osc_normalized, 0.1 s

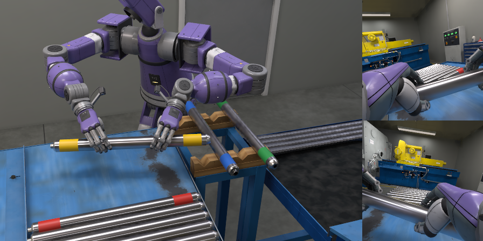R 659 101 1056, 7 58 -81, 85 39 36, 27, tips 14 23 124, 22 68 125, 4 63 125, -13 59 121. L 594 239 1057, 48 -28 -83, -85 -39 -36, 25, tips 15 -27 124, 21 -69 125, 4 -64 125, -13 -64 121. Base. Camera 1683 725 1843, -81 -29 -50, -35 94 2

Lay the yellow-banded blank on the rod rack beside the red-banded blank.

[0.000, 0.000, 0.000, 0.000, 0.000, 0.000, 0.74, 0.000, 0.000, 0.000, 0.000, 0.000, 0.000, 0.000, 0.000, 0.000, 0.000, 0.000, 0.000, 0.000, 0.000, 0.000, 0.000, 0.000, 0.000, 0.79, 0.000, 0.000, 0.000, 0.000, 0.000, 0.000, 0.000, 0.000, 0.000, 0.000, 0.000, 0.000, 0.119, -0.095, 0.043]
